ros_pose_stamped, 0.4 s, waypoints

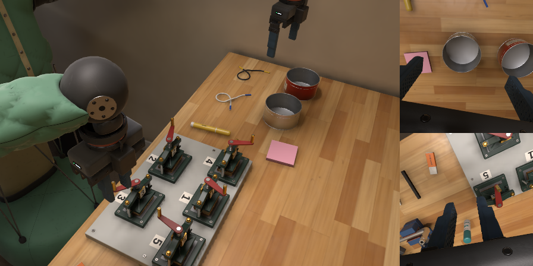R 790 -139 242, 0 0 -100, 0 100 0, 28. L 772 478 247, 0 0 -100, 0 100 0, 110. Camera 1136 -362 744, -44 58 -69, 79 62 2
right_pose: {position: {x: 0.7900, y: -0.1389, z: 0.2424}, orientation: {x: 0.001, y: 1.000, z: 0.000, w: 0.001}}
right_gripper: {position: 0.0281}
left_pose: {position: {x: 0.7724, y: 0.4776, z: 0.2468}, orientation: {x: 0.000, y: -1.000, z: -0.002, w: 0.001}}
left_gripper: {position: 0.1100}

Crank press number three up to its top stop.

right_pose: {position: {x: 0.7158, y: -0.0516, z: 0.2191}, orientation: {x: 0.000, y: 1.000, z: 0.001, w: -0.001}}
left_pose: {position: {x: 0.7724, y: 0.4779, z: 0.2466}, orientation: {x: 0.000, y: -1.000, z: -0.002, w: 0.000}}
